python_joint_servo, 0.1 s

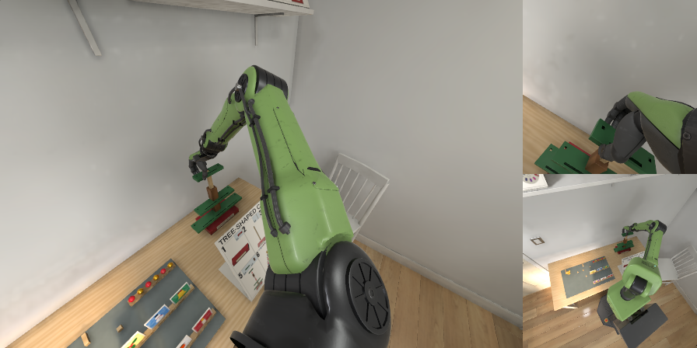R joints -53 136 80 7 145, 609 -451 335, 5 6 -100, 99 -14 4, 35, tips 15 21 124, 24 71 125, 6 71 125, -10 44 55. Torso joints 820. Base. Head -60 39. Camera 93 -75 807, 39 -68 -63, -87 -50 0
arm.servo_j([-0.922, 2.373, 1.388, 0.124, 2.525])
arm.gripper.move(0.035)
arm.move_thumb(0.015, 0.021, 0.124)
arm.move_index(0.024, 0.071, 0.125)
arm.move_middle(0.006, 0.071, 0.125)
arm.move_ring(-0.010, 0.044, 0.055)
torso.move(0.820)
base.move(0.000, 0.000, 0.000)
head.move(-1.053, 0.677)

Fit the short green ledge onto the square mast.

arm.servo_j([-0.937, 2.383, 1.383, 0.119, 2.534])
arm.gripper.move(0.019)
arm.move_thumb(0.016, 0.038, 0.120)
arm.move_index(0.023, 0.066, 0.124)
arm.move_middle(0.006, 0.059, 0.121)
head.move(-1.051, 0.677)
